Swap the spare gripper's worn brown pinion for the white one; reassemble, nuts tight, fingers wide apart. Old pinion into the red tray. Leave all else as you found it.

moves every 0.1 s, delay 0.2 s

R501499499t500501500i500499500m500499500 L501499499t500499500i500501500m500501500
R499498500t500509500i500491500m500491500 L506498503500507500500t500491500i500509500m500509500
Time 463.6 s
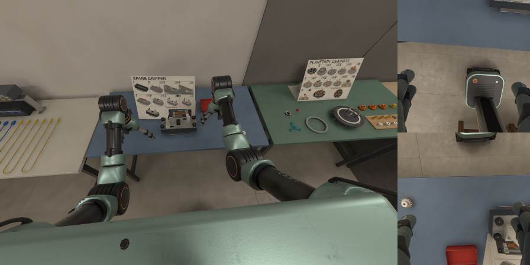C557 R524655370500600500401500490126t500425646i512574647m488574647e538612293 L425655343500600500599500510126t500575645i512426647m488426647e433623268

R497496501t500512500i500488500m500488500 L516497509500519500500t500488500i500512500m500512500
R495494503t500511500i500489500m500489500 L523496514500530500500t500489500i500511500m500511500
R493493505500500501500t500508499i500490499m500490499 L526495516501539500500t500492500i500511500m500511500
R491492506t500507500i500489500m500489500 L526494517501545499500t500493500i500511500m500511500
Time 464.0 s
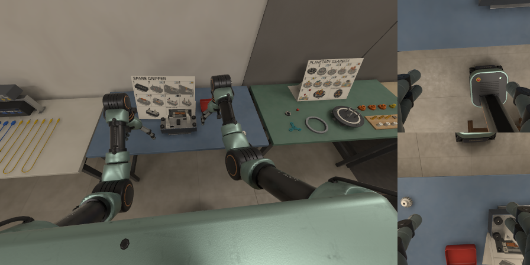C557 R523654371500600500401500490112t500435646i512564647m488564647e538612294 L429655346500600500600500491112t500565646i512436647m488436647e436623270

R489490507t500506500i500489500m500489500 L526493518501552499500t500494500i500511500m500511500
R488489508t500506500i500488500m500488500 L525492517501554500500t500494500i500511500m500511500
R487489508500500501500t500507500i500489500m500489500 L525492517501554500500t500494500i500511500m500511500
R487488508t500508500i500489500m500489500 L524492518501554499500t500493500i500511500m500511500
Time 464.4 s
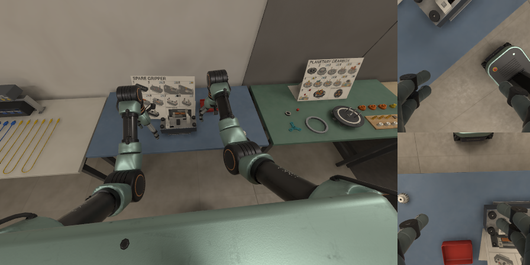C557 R518651374499600500401499490091t500443646i512551647m488551647e536608297 L440653354501600500570499428091t500557646i512448647m488448647e445619277

R486487509t500508500i500488500m500488500 L524491519501556499500t500492500i500511500m500511500
R487489508501500501500t500509500i500488500m500488500 L523490519501554499500t500491500i500512500m500512500
R487489508t500509500i500488500m500488500 L523489519502554499500t500491500i500512500m500512500
R489490507500500501500t500509500i500488500m500488500 L523489519502555499500t500491500i500512500m500512500
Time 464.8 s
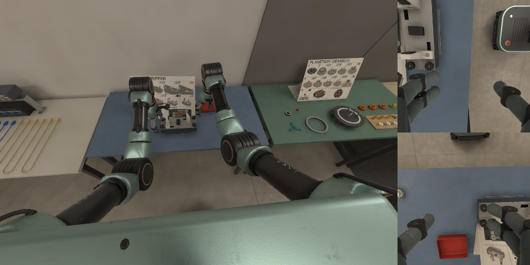C557 R512646378498600500401498490069t500452646i512538647m488538647e534602301 L450650362502600500496500400070t500549646i512461647m488461647e452613284

R490490506t500510500i500495500m500495500 L522489519502554500500t500491500i500506500m500506500
R492491505500500501500t500512500i500495500m500495500 L522488519502552500500t500489500i500506500m500506500
R493493504t500512500 L522487519502548499500t500488500
R494494503t500505499i500494499m500494499 L520488518502542499500t500495500i500502500m500502500
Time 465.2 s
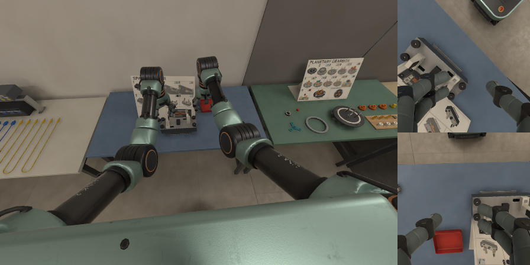C557 R507642381497600500401497490046t500463646i512527647m488527647e532596305 L460645371503600500425502434048t500538646i512473647m488473647e456604292

R495495502t500520494i500483495m500483495 L516489515502533499500t500487496i500512497m500512497
R497497500t500506499i500496499m500496499 L511492510502522500500t500495500i500501500m500501500
Rt500518494i500490496m500490496 L504496503501509500500t500487496i500509497m500509497
Rt500494502i500509502m500509502 Lt500501501i500495501m500495501
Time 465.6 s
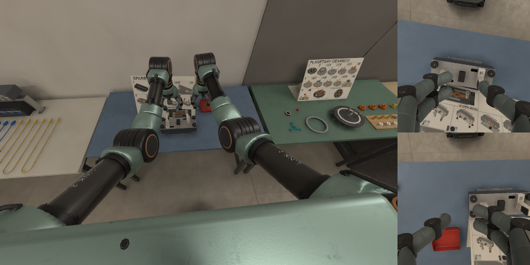C557 R504641383497600499401497490021t500479643i512516645m488516645e531592307 L468641379504600500401504486029t500526645i512480646m488480646e458593299

Ri500508502m500508502
Rt500490504
hold
L500499498
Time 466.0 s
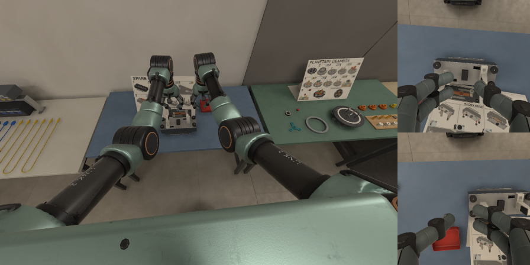C557 R504641383497600500401497490026t500478644i512521646m488521646e531592308 L469640380504600500401504490029t500524645i512478646m488478646e458592300

R501498497 L500498497
R501497497
hold
hold
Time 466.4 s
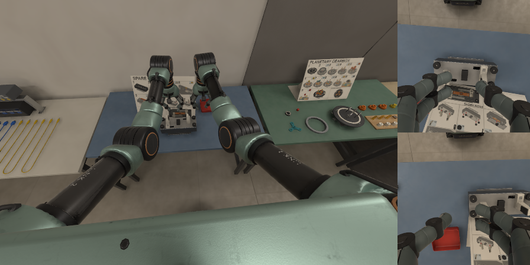C557 R505640383497600499401497490031t500475646i512523646m488523646e531592307 L469640379504600500401504490031t500525645i512476647m488476647e458592300

hold
B501501500
B506509498
B515521496
R497500500500500500500 B524533494
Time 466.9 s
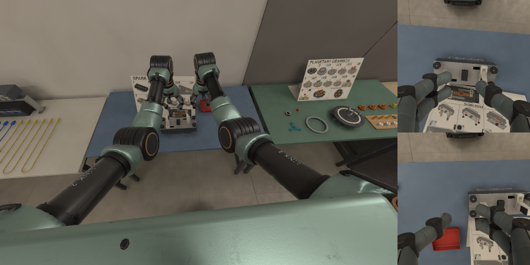C557 R504640383497600500401497490031t500475646i512523646m488523646e531592308 L469640379504600500401504490031t500525645i512476647m488476647e458592300

B529539493
L492502502 B529539493
B526534494
B517522496
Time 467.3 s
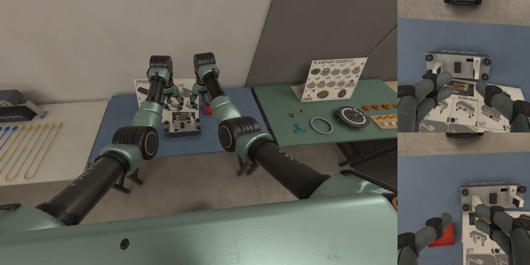C557 R504640384496600500401496490031t500475646i512523646m488523646e530591309 L468640380503600501401503490031t500525645i512476647m488476647e456592301

B506508498
hold
hold
hold
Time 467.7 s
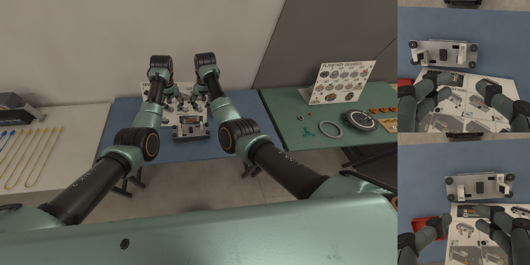C557 R506641382497600499401497490031t500475646i512523646m488523646e534593305 L470641378505600500401505490031t500525645i512476647m488476647e462592297

hold
hold
hold
hold
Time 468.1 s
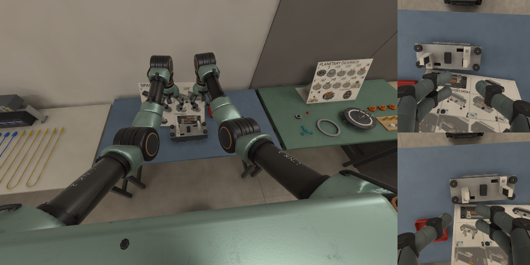C557 R504640383496600500401496490031t500475646i512523646m488523646e530592309 L468640380503600501401503490031t500525645i512476647m488476647e457592301

hold
hold
hold
R500504499e501500503 L499504499e498500503
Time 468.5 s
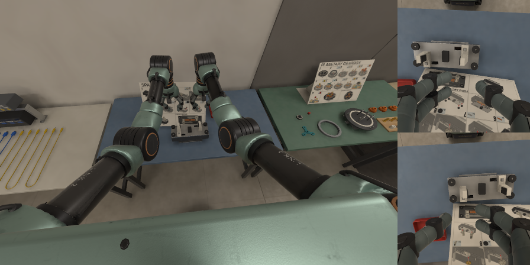C557 R505640383496600500401496490031t500475646i512523646m488523646e531592307 L469640379504600500401504490031t500525645i512476647m488476647e459592299

R499511500e501508503 L498511500e498508503
R500518499e501516503 L499518499e498516502
R500522498e501519502 L500523498e499519502
R501525498e501519502 L501525498e498519501
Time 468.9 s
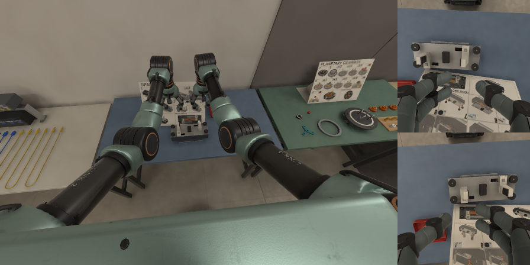C557 R505641383496600500401496490031t500475646i512523646m488523646e531592308 L469641379504600500401504490031t500525645i512476647m488476647e458592300

R501523498e501518502 L500522498e498518502
R501520498e501518502 L500520498e498518502
R500519498e501517502 L500519498e499517502
R500519498e501517502 L500519498e499517502
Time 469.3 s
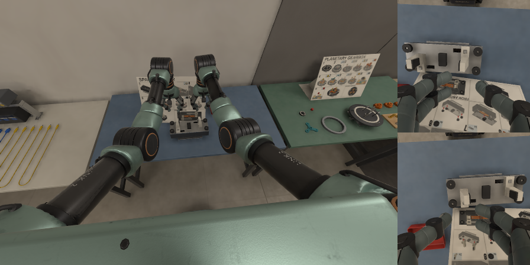C557 R505642383496600499401496490031t500475646i512523646m488523646e531592307 L468642379504600500401504490031t500525645i512476647m488476647e458592300

R500517498e501516503 L500517498e499517502
R500518498e501517503 L500518498e499517502
R500518498e501517503 L500518498e499517502
R500517498e501517503 L500517498e499517502
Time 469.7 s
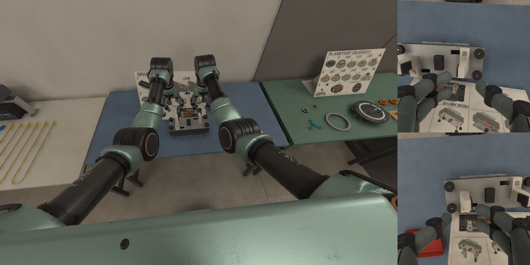C557 R505642383496600499401496490031t500475646i512523646m488523646e531592307 L468642379504600500401504490031t500525645i512476647m488476647e458592300

R500512499e500516503 L500512499e499516503
L500505499
hold
hold
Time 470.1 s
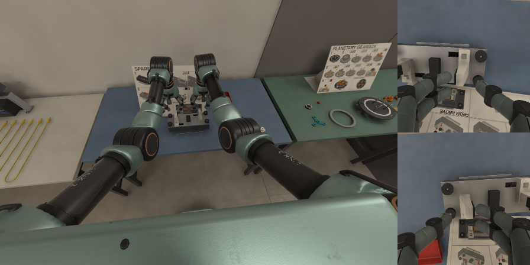C557 R505641383496600499401496490031t500475646i512523646m488523646e531592308 L468641379504600500401504490031t500525645i512476647m488476647e458592300

hold
R501500498 L500500498
hold
R498501500500499500500 L501501500500499500500
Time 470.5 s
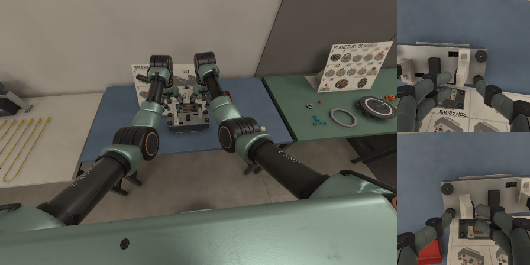C557 R504640383496600500401496490031t500475646i512523646m488523646e531592308 L468640379504600500401504490031t500525645i512476647m488476647e458592300

R495503501500498500500 L502503502500498500500
R495507501 L502506501
R498512500 L501511499
R500520499 L500521498
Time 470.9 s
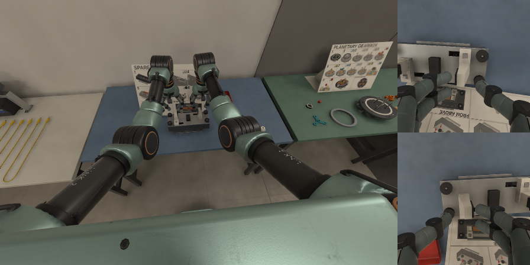C557 R504641384496600499401496488031t500475646i512523646m488523646e531591308 L469641380504600500401504488031t500525645i512476647m488476647e458591301

R501528498 L500529498
R501532498 L500532498
R501531498 L500530499
R500523498 L500524499
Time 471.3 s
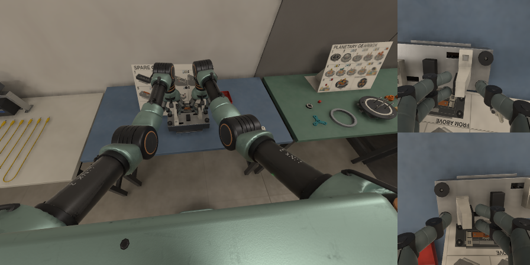C557 R503650384497600499401496488031t500475646i512523646m488523646e531590309 L469650380504600500401504488031t500525645i512476647m488476647e457591301

R500515498 L500516498
R501507498 L500507498
hold
R501499497
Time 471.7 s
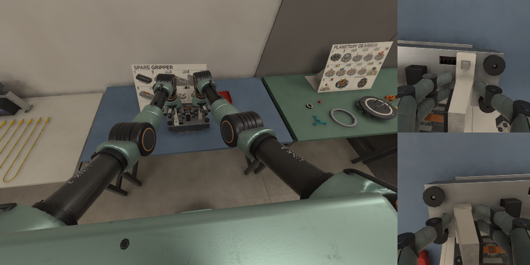C557 R503661384496600499401496488031t500475646i512523646m488523646e532588310 L469661380504600500401504488031t500525645i512476647m488476647e456589302

hold
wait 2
L499499497
L499498496t500501501
R500499496
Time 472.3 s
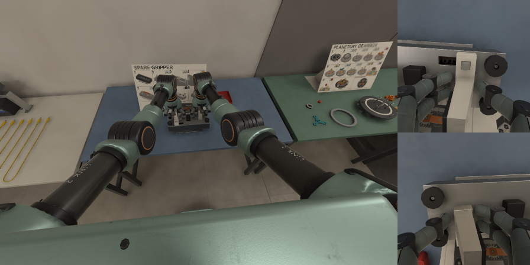C557 R503662384496600499401496488031t500475646i512523646m488523646e532587311 L469662381504600500401504488031t500525645i512476647m488476647e456588303

hold
hold
Rt500499499
Rt500507500i500494500m500494500 Lt500492500i500507500m500507500
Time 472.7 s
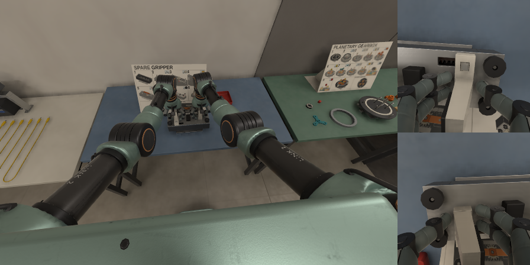C557 R503662384497600499401496488031t500475646i512523646m488523646e532588310 L469662380504600500401504488032t500525646i512476647m488476647e456590302

R501498498500501500500t500505500i500498500m500498500 L500499497500501500500t500495499i500503500m500503500
R501498498t500509497i500494498m500494498 Lt500489496i500507498m500507498
Rt500518493i500486496m500486496 L500499498t500481492i500514495m500514495
Rt500526488i500479493m500480493 Lt500474488i500521492m500521492
Rt500523489m500481493 Lt500476489
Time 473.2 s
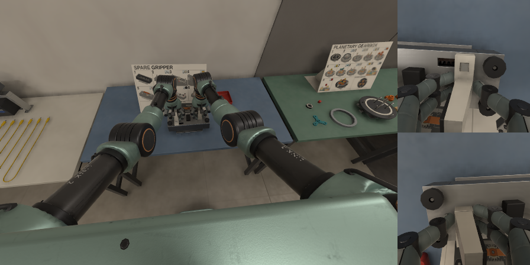C557 R503662384497600499401497489021t500481644i512520646m488519646e532588311 L469662380504600500401504489021t500519644i512481646m488481646e456590302

R501496497t500523489i500481493 L500496497
R501491497i500481492 L499490497
R501486497 L500486497
R501484496 L500484498
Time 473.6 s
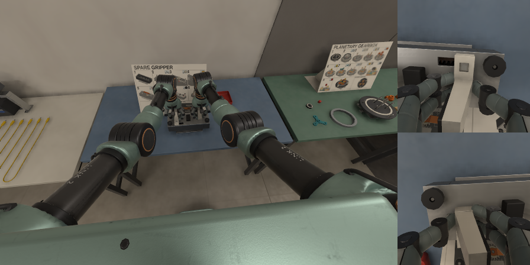C557 R503661384497600499401497489018t500483644i512518646m488518646e532588310 L469661380504600500401504489018t500517644i512482646m488482646e456589302

R501484496 L500485498
R500485497 L500486498
R500488498 L500488497
hold
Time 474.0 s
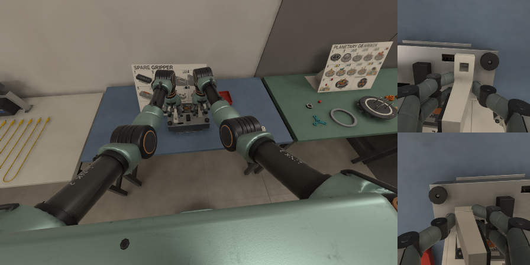C557 R503655384496600499401496489018t500483644i512518646m488518646e532591308 L469655380504600500401504489018t500517644i512482646m488482646e457591301

R500497498 L500497498
hold
hold
hold
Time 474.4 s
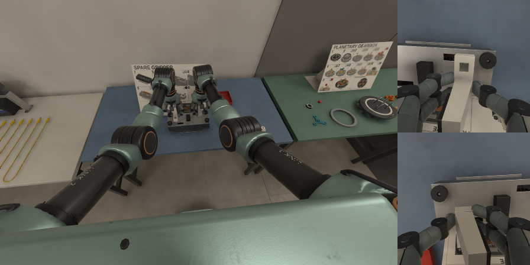C557 R503653383497600499401496489018t500483644i512518646m488518646e532591308 L469653380504600500401504489018t500517644i512482646m488482646e457592300

hold
R500498499
L501498499
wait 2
L500499497
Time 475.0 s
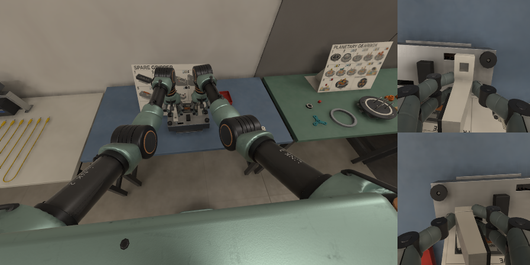C557 R503653384497600499401497489018t500483644i512518646m488518646e532591309 L469653381504600500401504489018t500517644i512482646m488482646e457591301

R501499498 L499499497
R510499497 L491499496
R521498497501500501500 L480498495
R532499497 L469499493
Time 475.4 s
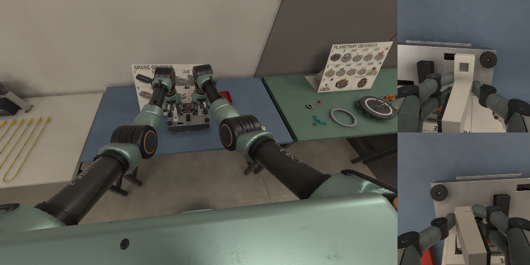C557 R503653384497600499401496489018t500483644i512518646m488518646e532591309 L469653380504600500401504489018t500517644i512482646m488482646e457591301

R541499498 L460499491501501499500
R547499498 L454499490
R547500498500500501500 L454500491
R546504498 L455504491
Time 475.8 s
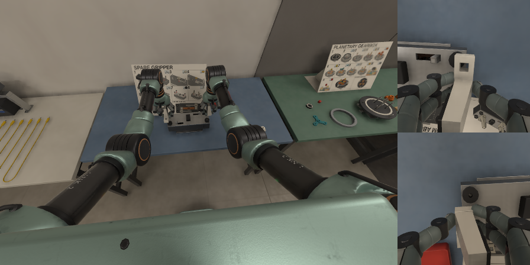C557 R518653384496600500401496489018t500483644i512518646m488518646e538599306 L454653378505600501401505490018t500517644i512482646m488482646e451598298

R545510498500500501500 L456510491
R539520498 L462519492500500499500
R533529498500499501500t500522490i500480492m500481492 L469528493
R523537498 L478537495
